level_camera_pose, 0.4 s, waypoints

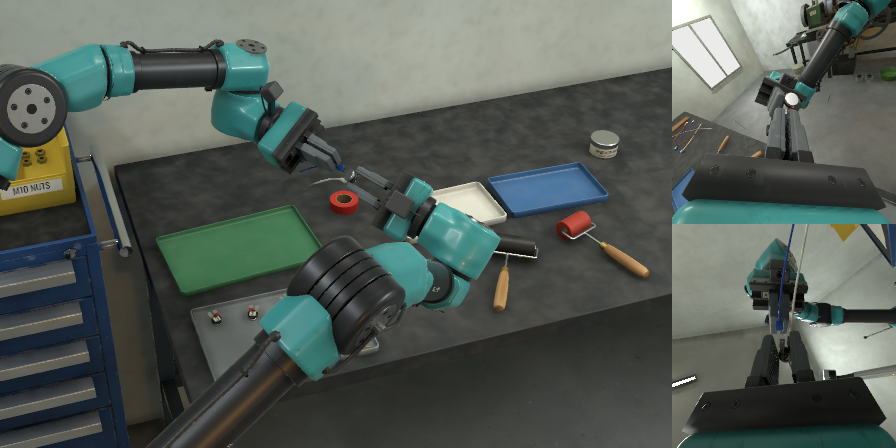R 47 935 1351, -85 -31 42, -50 71 -49, 17. L -2 915 1385, 78 10 -62, -58 51 -64, 4. Camera 1291, 1 60 80, 100 -1 0
R512734588415469542450571451017 L500729596578510438442551436004

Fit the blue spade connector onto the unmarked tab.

R512734588415469542450571451000 L500730596576505435442551436000
